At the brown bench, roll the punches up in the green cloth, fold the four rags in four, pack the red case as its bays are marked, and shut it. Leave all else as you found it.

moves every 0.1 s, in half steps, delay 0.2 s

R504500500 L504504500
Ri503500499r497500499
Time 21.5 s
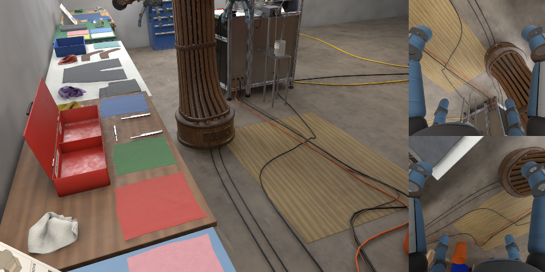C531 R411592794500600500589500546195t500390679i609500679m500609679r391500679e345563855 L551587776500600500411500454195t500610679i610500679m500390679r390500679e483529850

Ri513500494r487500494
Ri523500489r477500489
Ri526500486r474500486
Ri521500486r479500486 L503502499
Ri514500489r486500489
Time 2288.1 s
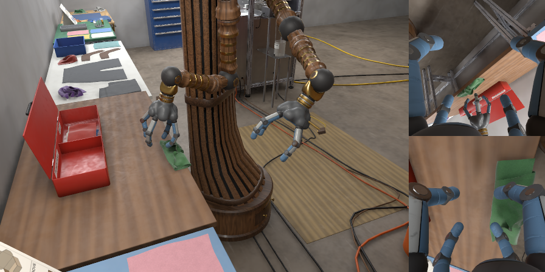C531 R443667531471595489588522457089t500445679i554500679m500554679r446500679e524632616 L558651490443581485529502404159t500589679i590500679m500410679r410500679e594570603

R499512502t500503501i497500501m500497501r504500500
R501510503t500503501i497500501m500497501
R500510504t500504500r503500500
R500512504i496500499m500496499r504500499
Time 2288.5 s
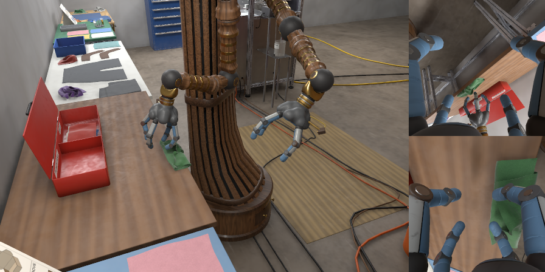C531 R443670530471595489587522457082t500448679i551500679m500550679r450500679e525632617 L558651490443581485529502404159t500589679i590500679m500410679r410500679e594570603

R499512502t500506498i491500497m500491497r510500497e506500496
R499512502t500501500i498500500m500498500r501500500
R499512502t500504499i495500499m500495499r504500499
R499512502t500498501i504500502m500504502r495500502
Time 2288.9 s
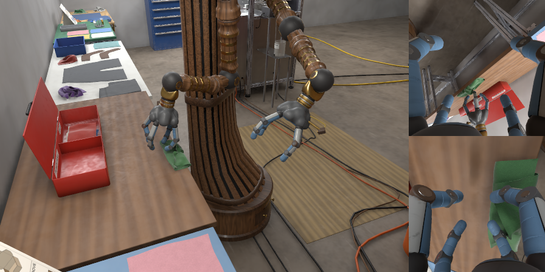C531 R443672530471595489588522457070t500454678i543500677m500543677r457500677e526632618 L558651490443581485529502404159t500589679i590500679m500410679r410500679e594570603

R499512502m500504501
R502506505t500498501
R506502507
R507498505
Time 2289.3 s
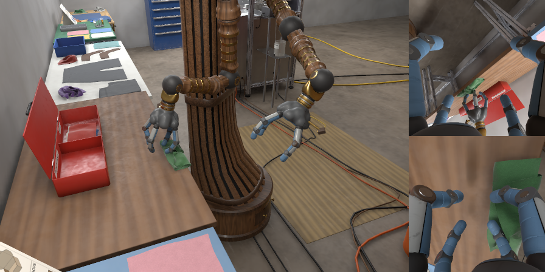C531 R444675530471595489587522457073t500453679i546500679m500546679r454500679e526631618 L558651490443581485529502404159t500589679i590500679m500410679r410500679e594570603

R507498505
R507500505i501500500
R507500505
R506500507
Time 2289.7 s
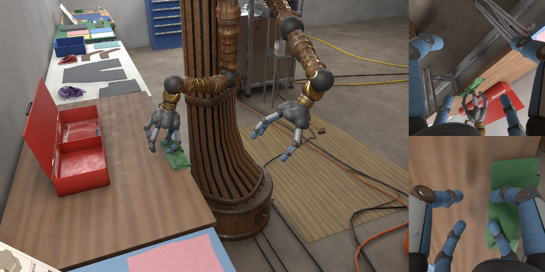C531 R445675531471595489587522457075t500453679i546500679m500547679r453500679e527631620 L558651490443581485529502404159t500589679i590500679m500410679r410500679e594570603

R508500507i502501500
R509498505
R507498505i503501501
Ri503501501
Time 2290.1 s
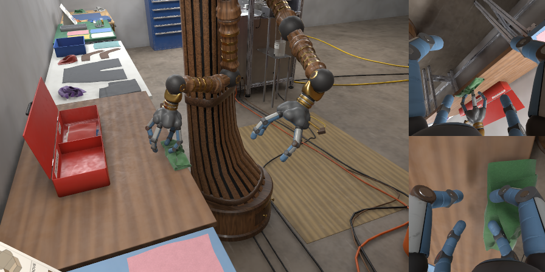C531 R447675532471595489588522457075t500453679i545499678m500547679r453500679e527631621 L558651490443581485529502404159t500589679i590500679m500410679r410500679e594570603

hold
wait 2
R499490504
R499478504
R499474502i500500501
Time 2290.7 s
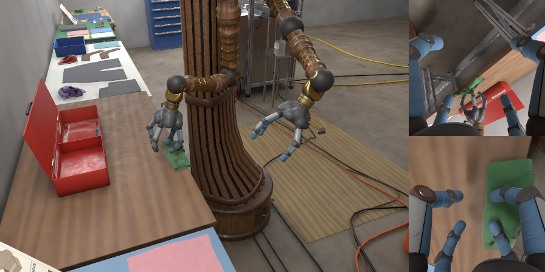C531 R448675532471595489588522457075t500453679i547500679m500547679r453500679e527630622 L558651490443581485529502404159t500589679i590500679m500410679r410500679e594570603

R497474501i499500500
R497474501
R499474502t500497500i502500499m500503500r497500500
R503484503
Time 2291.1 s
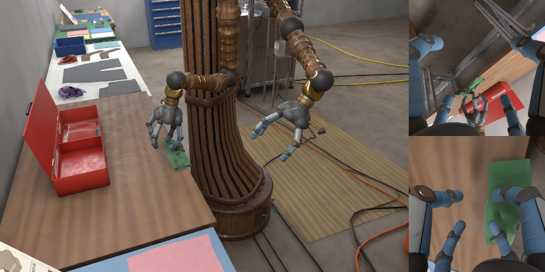C531 R448670532471595489588522457075t500453679i548500680m500547679r453500679e527631621 L558651490443581485529502404159t500589679i590500679m500410679r410500679e594570603

R506494502501500498500
R507500503t500496500i504500500m500504500r496500500
R507500505501500498500t500497500i503500500m500503500
R507500505501500498500t500495500i506500500m500506500r494500500
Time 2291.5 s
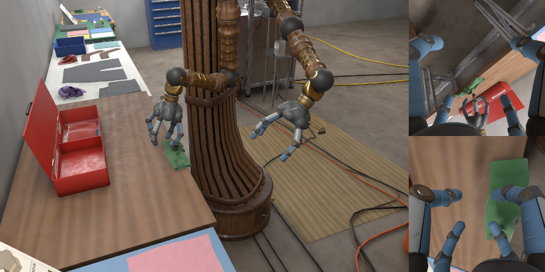C531 R448667532471595489588521457080t500450679i550500679m500550679r451500679e526631620 L558651490443581485529502404159t500589679i590500679m500410679r410500679e594570603

R507498505501500496500t500498500i502500500m500503500r497500500
R507498505t500494500i506500500m500506500r494500500
R507500503t500498500i502500500m500502500r497500500
R507500503501500498500t500493500i507500500m500507500r493500500
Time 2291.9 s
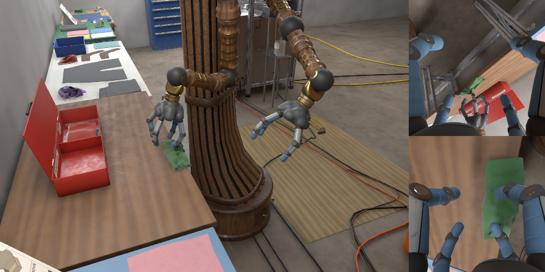C531 R450667533473596490588520457090t500445679i555500679m500555679r445500679e526631621 L558651490443581485529502404159t500589679i590500679m500410679r410500679e594570603

R507498505t500498500i503500500m500503500r498500500
R507498505499500497500t500493500i507500500m500507500r493500500
R507500505500500496500t500498500i503500500m500503500r497500500
R507500505t500493500i507500500m500507500r493500500
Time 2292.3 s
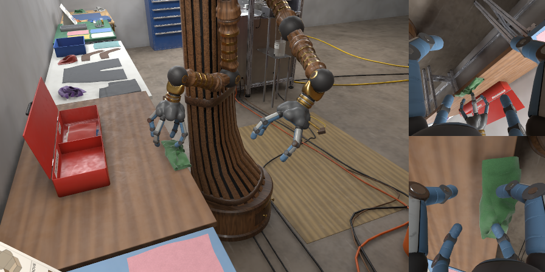C531 R452667533474596491588520457101t500439679i560500679m500560679r440500679e527631621 L558651490443581485529502404159t500589679i590500679m500410679r410500679e594570603

R507498503501500498500t500498500i503500500m500503500r498500500
R507498503501500498500t500493500i507500500m500507500r493500500
R507498503501500498500t500498500i503500500m500503500r497500500
R507500505501500498500t500493500i507500500m500507500r492500500
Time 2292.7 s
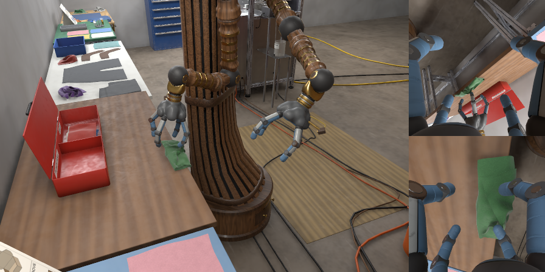C531 R454668533476597491589518457112t500434679i566500679m500566679r435500679e527631622 L558651490443581485529502404159t500589679i590500679m500410679r410500679e594570603

R507500505501500498500t500498500i503500500m500502500r497500500
R507500505501500498500t500493500i507500500m500507500r493500500
R507498505501500496500t500498500i503500500m500503500r498500500
R507498505t500493500i507500500m500508500r493500500e505502491
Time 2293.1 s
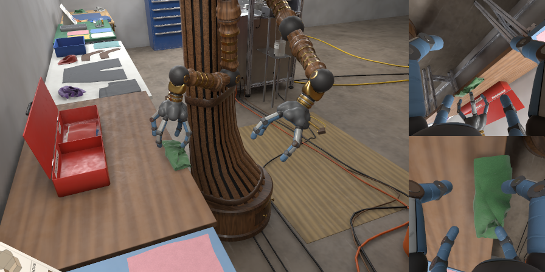C531 R455668533477597491589517457123t500428679i571500679m500571679r428500679e527631622 L558651490443581485529502404159t500589679i590500679m500410679r410500679e594570603

R507500505t500498500i503500500m500503500r497500500
R507500503501500498500t500493500i507500500m500507500r492500500
R507500503t500494500i506500500m500506500
Rr495500500
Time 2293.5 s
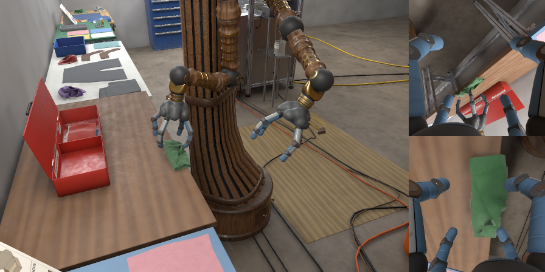C531 R457668534479597492589516457135t500423679i577500679m500577679r423500679e528631622 L558651490443581485529502404159t500589679i590500679m500410679r410500679e594570603

hold
hold
R502508505498500506500
R506516507496500511500t500499500i501500500m500501500r499500500
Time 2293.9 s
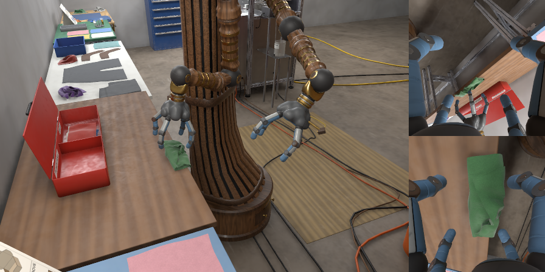C531 R458668534480598493589515457146t500417679i583500679m500583679r417500679e528631622 L558651490443581485529502404159t500589679i590500679m500410679r410500679e594570603

R507520509494500515500
R508520507493500514500
R508520507493500514500
R508522507494500515500
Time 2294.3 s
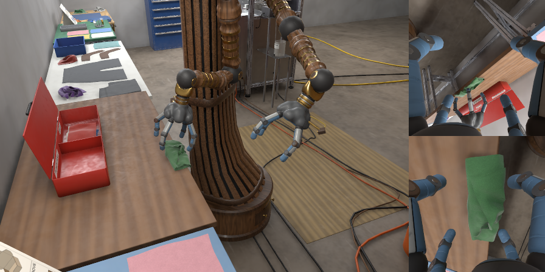C531 R459671535471595490588522457148t500416679i583500679m500583679r417500679e530629628 L558651490443581485529502404159t500589679i590500679m500410679r410500679e594570603

R506522507494500515500
R507520505494500515500
R505516504494500511500
R500514504496500505500
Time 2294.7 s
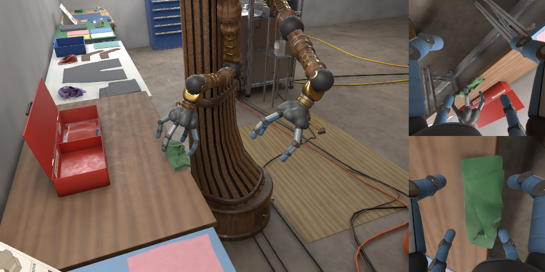C531 R461676535461591486585529456148t500416679i583500679m500584679r417500679e533625637 L558651490443581485529502404159t500589679i590500679m500410679r410500679e593570603

R497512501499500504500
R497514501499498504500
R499514502498500506500
R497512503t500502500i498500500m500498500r502500500e507498503
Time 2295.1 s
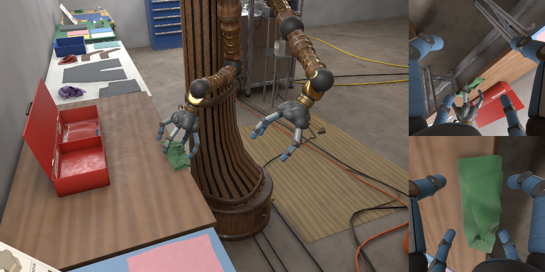C531 R461679535457589484583533455148t500416679i583500679m500584679r417500679e534623641 L558651490443581485529502404159t500589679i590500679m500410679r410500679e593570603

R493506502t500504500i495500500m500496500r504500500e507502494
R490500498t500503500i498500500m500498500r501500500
R488498498499500497500i498500500m500498500r502500500
R488498498500500496500t500505500i492500500m500492500r508500500
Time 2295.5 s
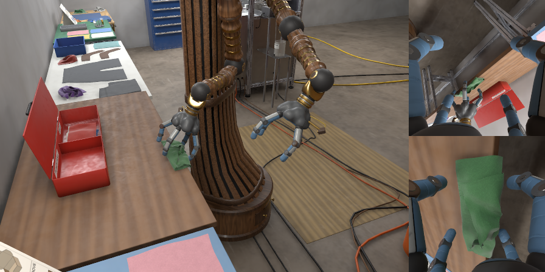C531 R460682535455588484582534455143t500419679i581500679m500581679r419500679e535623642 L558651490443581485529502404159t500589679i590500679m500410679r410500679e593570603

R488498498501500496500t500503500i498500500m500497500r503500500
R490498498501500496500t500502500i495500500m500495500r504500500
R493502502503500493500t500499500i500499500m500499500r500500499
R495504502504500489500t500502500i498500500m500498500r502500500
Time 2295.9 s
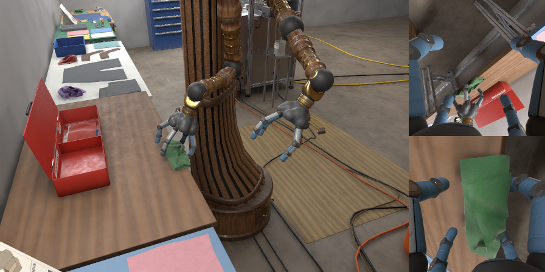C531 R457682534457589484583532455135t500422679i576500679m500577679r423500679e534624639 L558651490443581485529502404159t500589679i590500679m500410679r410500679e593570603

R495502502505500487500t500500499i498500500m500498500r502500500
R496502500505500487500t500504500i492500500m500492500r507500500
R496502500505500487500t500502500i498500500m500498500r502500500
R496502500505500487500t500503500i497500500m500497500r503500500
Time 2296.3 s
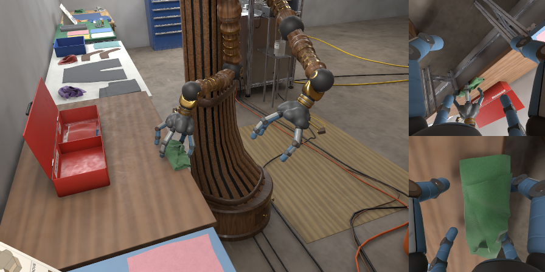C531 R457683534464593487586527456132t500423679i574500679m500574679r425500679e532626635 L558651490443581485529502404159t500589679i590500679m500410679r410500679e593570603

R497502501505500487500t500507499i492500499m500492499r509500499
R497502503504500489500t500501500i499500500m500499500r501500500
R497502501503500493500t500501500i502500500m500502500r498500500
R499500502
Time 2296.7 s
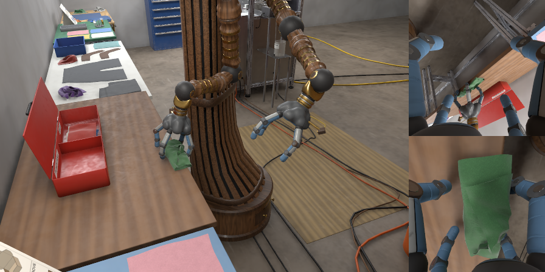C531 R456684534472596490588521457122t500427678i569500679m500569679r431500679e530628629 L558651490443581485529502404159t500589679i590500679m500410679r410500679e593570603

hold
hold
hold
hold
Rt500502500i497500500m500497500r503500500
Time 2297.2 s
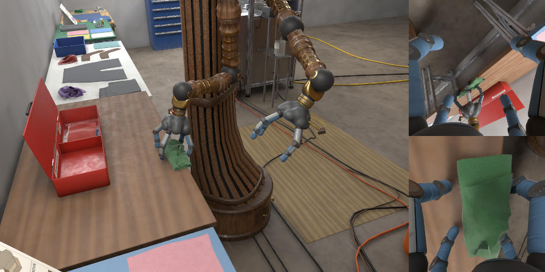C531 R456684534476597491588518457123t500428678i571500679m500571679r429500679e529629627 L558651490443581485529502404159t500589679i590500679m500410679r410500679e594570603

R501498503t500505500i492500500m500492500r508500500
R503498503497500501500t500501500i499500500m500499500r501500500
R503498503t500505500i494500500m500494500r506500500
R504498501499500502500t500502500i500499500m501500500r501500500
Rt500503500i496500500m500495500r504500500
R501500503499500502500t500507500i490500499m500489499r510500499
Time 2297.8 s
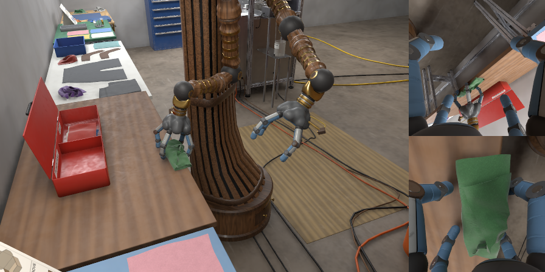C531 R457684534475596490588519457115t500432679i567500679m500567679r433500679e530628628 L558651490443581485529502404159t500589679i590500679m500410679r410500679e593570603

R503500503t500504500i498500500m500498500r502500500
R503500503499500502500t500504500i495500500m500496500r505500500
R501500503499500502500t500500501i500500501m500500501r500500501
R503498503499500502500t500501500i501500500m500501500r499500500
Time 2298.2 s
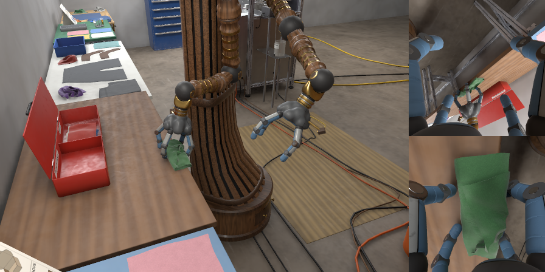C531 R458684534474596490588520457102t500438679i559500678m500559679r441500678e530628629 L558651490443581485529502404159t500589679i590500679m500410679r410500679e593570603

R503498503499500502500t500502500i501500500m499500500r500500501
R501498503499500504500i499500500m500499500r501500500
R501500503t500503500i497500500m500497500r503500500
R503500503t500503499i495500499m500495499r505500499
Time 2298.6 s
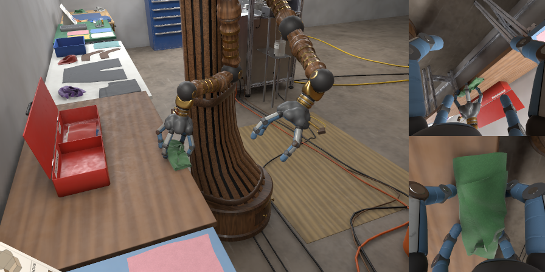C531 R458684534472596490588521457101t500439679i560500679m500560679r440500679e530628631 L558651490443581485529502404159t500589679i590500679m500410679r410500679e593570603

R503498503497500501500t500508499i489500498m500488498r512500498
R504498501499500504500t500513497i482500496m500482496r518500496
Rt500513498i483500496m500483496r518500496
R501500503499500502500t500510498i487500497m499486497
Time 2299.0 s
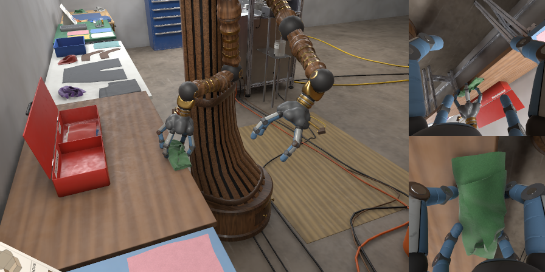C531 R459684534471595489587522456091t500444678i554500678m500554678r446500678e531627632 L558651490443581485529502404159t500589679i590500679m500410679r410500679e593570603

R501498503497500503500i492499499m499491498r507501499
Rt500501500i497499500m498496499r500501500
R499498502499500504500t500496502i503499502m498503502r494501503
R499498502t500494502i507499502m498507502r490501503
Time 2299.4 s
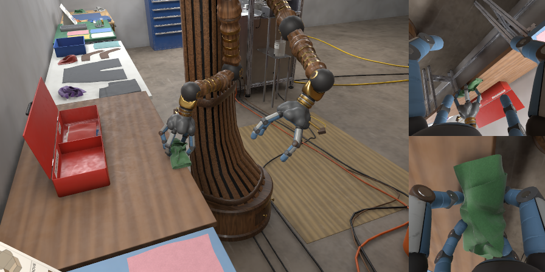C531 R460684534469594488587523456068t500456676i543501676m502543676r460499675e531627634 L558651490443581485529502404159t500589679i590500679m500410679r410500679e593570603

R501498503499500504500t500495502i507499502m498507502r491500503
Ri506499501m499506501
Ri504499501
Rm500501501
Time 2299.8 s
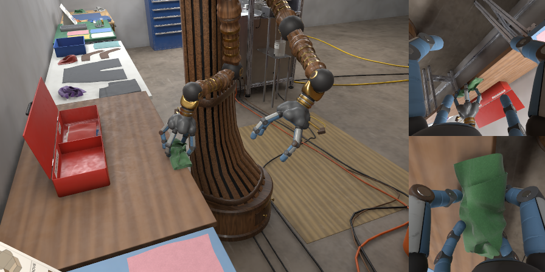C531 R460684534466593488586525456079t500451678i549501678m500549678r452500679e531626635 L558651490443581485529502404159t500589679i590500679m500410679r410500679e593570603

R499500502m500499500
Ri500499500
Ri499499500
Ri498500500
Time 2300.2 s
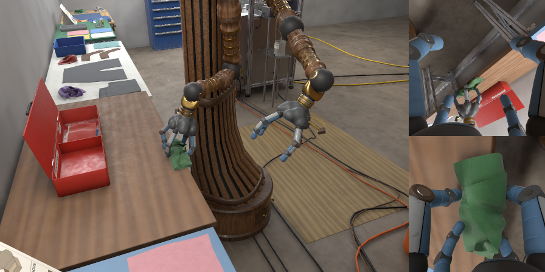C531 R460684534466593487586526456082t500450679i552500679m500552679r450500679e531626635 L558651490443581485529502404159t500589679i590500679m500410679r410500679e593570603

Rt500502500i497500500m500498500r502500500
R500498504t500504499i494500498m500494498r506500498
R502498505499500502500t500508498i489500497m500489497r512500497
R503498503499500504500t500511497i483500495m500483495r517500495
R503500503499500504500t500510497m500485496r514500496
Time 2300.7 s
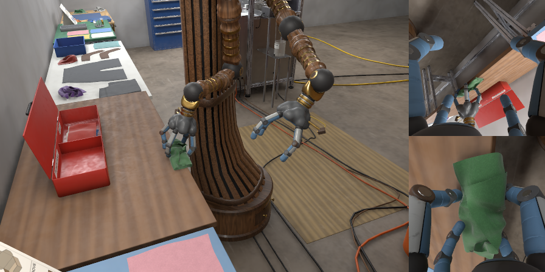C531 R460684534466593488586526456078t500452679i550500679m500549679r451500679e531626636 L558651490443581485529502404159t500589679i590500679m500410679r410500679e593570603

Rt500507499i491500498m499491498r509500498
Rt500502500i497499500m499496500r503501500
R497498503t500500501i500499501m499499501r500501502
Rm498500501r499501502e506502496
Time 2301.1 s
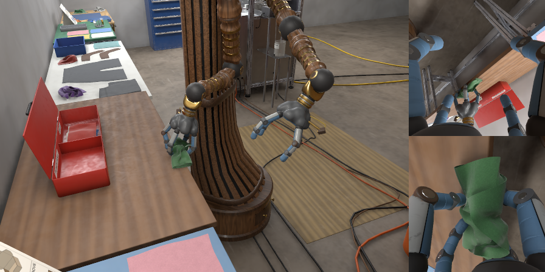C531 R461684534464592487586527456058t500461676i538501676m501538676r464499675e532625637 L558651490443581485529502404159t500589679i590500679m500410679r410500679e593570603

Rt500499501i501499501m498500501r498501501
Rm498500501
Ri501499501m499500501r498501501
Rm499500500
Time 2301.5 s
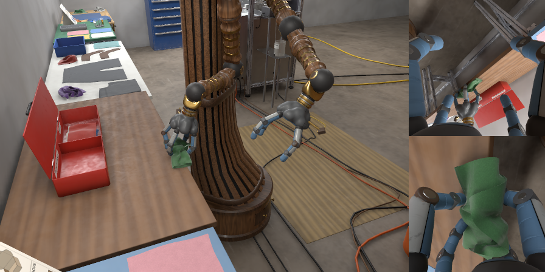C531 R461684534464592487585527456061t500460678i540501678m501540678r462499678e532625637 L558651490443581485529502404159t500589679i590500679m500410679r410500679e593570603

Rm499500500
R501500503499500502500i500499500
R504502501499500504500
R507502503498500506500
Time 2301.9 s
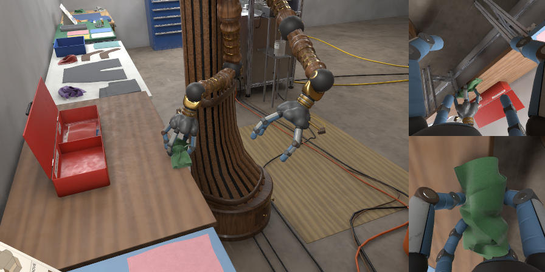C531 R461684534464592487585527456062t500459678i541501679m501541679r460500678e532625637 L558651490443581485529502404159t500589679i590500679m500410679r410500679e593570603

R507500503497500507500i500499500
R505500504495500507500r499500500
R501498503495500507500
R501498503497500507500
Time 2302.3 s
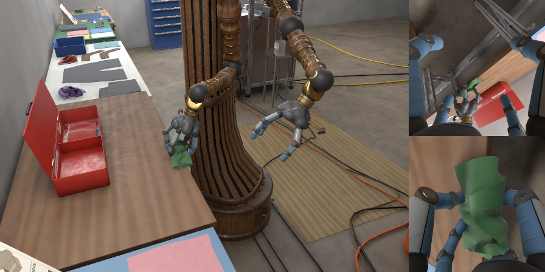C531 R462684534460590486584530455063t500458678i542501679m500541679r460500679e533624640 L558651490443581485529502404159t500589679i590500679m500410679r410500679e593570603

R503498503498500506500
R502496505498500506500
R500496504497500507500
R501498503497500507500e509498505
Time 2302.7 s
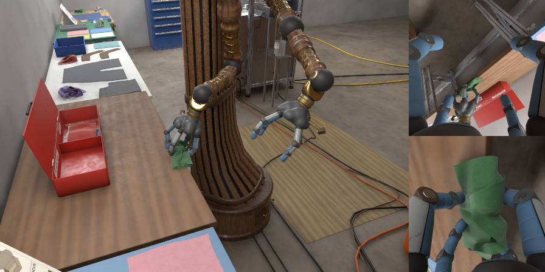C531 R462684534455588483583534455063t500458678i542500679m500541679r459500679e534623642 L558651490443581485529502404159t500589679i590500679m500410679r410500679e593570603

R501498503497500507500
R501496503497500507500
R501498503498500506500
R500498504496500505500t500500501
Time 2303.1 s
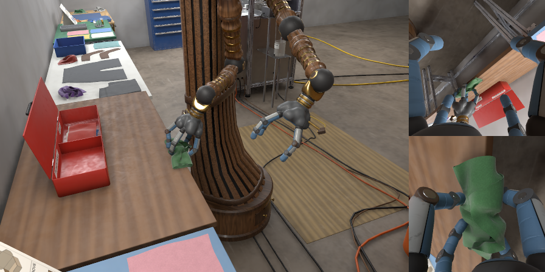C531 R462684534451585482581537454063t500459678i542500679m500541679r459500679e535622644 L558651490443581485529502404159t500589679i590500679m500410679r410500679e594570603

R501498503495500507500
R503496503497500507500
R503498503497500507500r501500500
R501498503497500507500i499500500
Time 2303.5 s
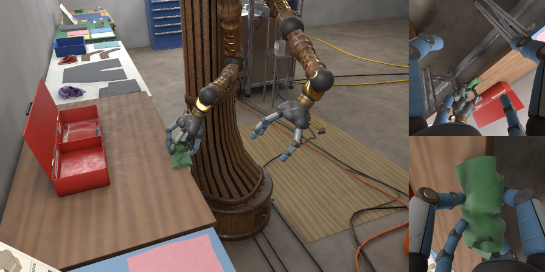C531 R463684534446582480579540453063t500459679i542500679m500541679r459500679e536620647 L558651490443581485529502404159t500589679i590500679m500410679r410500679e594570603

R500498504497500507500
R501496503497500507500t500501500
R503498503497500507500m500499500
R501498503498500506500
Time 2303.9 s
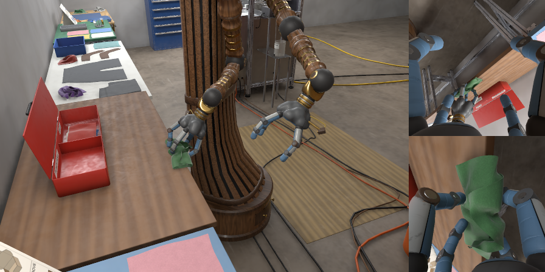C531 R463683535442578478576544452063t500459679i542500679m500541679r460500679e537619649 L558651490443581485529502404159t500589679i590500679m500410679r410500679e594570603

Rr501500500
hold
Ri498500500
hold
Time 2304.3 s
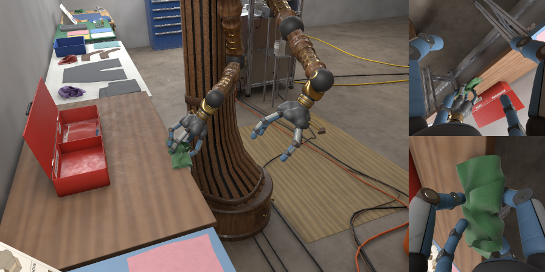C531 R463683535438576477574546452062t500460679i542500679m500541679r460500679e537619650 L558651490443581485529502404159t500589679i590500679m500410679r410500679e593570603

Rt500501500
Rm500499500
R499498504
Rr501500500
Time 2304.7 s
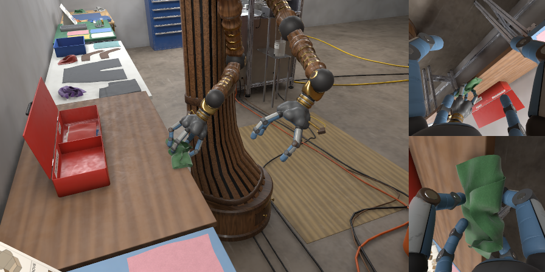C531 R463683535439576477574546452062t500460679i541500679m500541679r461500678e537619650 L558651490443581485529502404159t500589679i590500679m500410679r410500679e593570603

R499498504m500498499
hold
hold
Rm499498500
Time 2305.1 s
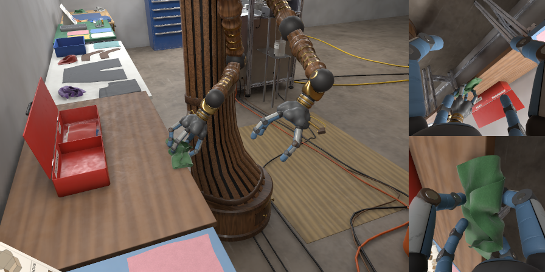C531 R463683535439576477574546452061t500461679i541500679m501541679r462500678e537618650 L558651490443581485529502404159t500589679i590500679m500410679r410500679e593570603

hold
R501496503499500502500
R503496503498500506500
R503496503497500507500t500501499
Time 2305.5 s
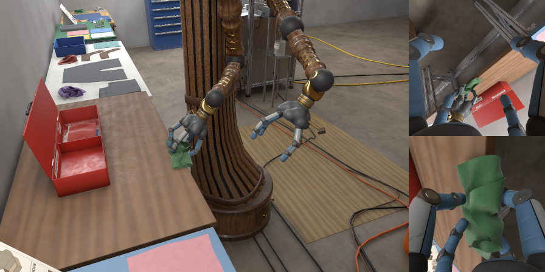C531 R463683535439576477574546452060t500461679i541500679m501540679r462500678e537618650 L558651490443581485529502404159t500589679i590500679m500410679r410500679e593570603

R503496503497500507500
R501496503495500507500
R501498503497500507500i498500499
R501498503497500507500e511498500
